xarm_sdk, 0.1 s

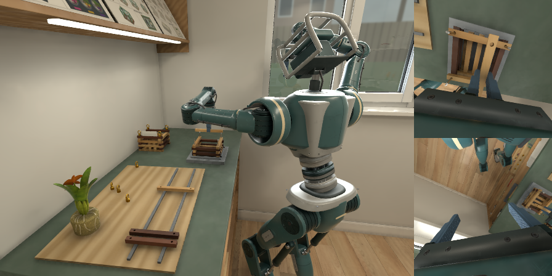R 302 -183 457, 0 0 -100, 0 100 0, 110. L 532 198 157, 0 1 -100, 79 -61 -1, 15. Base. Camera -574 776 550, 84 -43 -34, -46 -89 -2
right.set_servo_cartesian([302.1, -183.1, 457.3, -180.0, 0.0, -180.0])
right.set_gripper_position(850)
left.set_servo_cartesian([532.2, 197.8, 156.8, -179.4, -0.4, 52.1])
left.set_gripper_position(116)
base.move(0.0, 0.0, 0.0)

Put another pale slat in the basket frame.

right.set_servo_cartesian([301.7, -182.6, 457.5, -180.0, 0.0, -180.0])
left.set_servo_cartesian([543.0, 186.4, 156.8, -179.9, -0.4, 51.6])
left.set_gripper_position(0)
base.move(-0.1, 0.0, 0.0)
